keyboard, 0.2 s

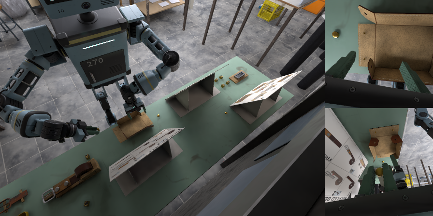R -329 780 364, 55 76 34, -61 9 79, 17. L -137 917 552, 20 98 -9, -90 14 -41, 93. Base. Camera 1795, 3 83 55, 100 -3 0

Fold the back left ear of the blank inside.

R> x17 L> d10 s17 i5 e6 j2
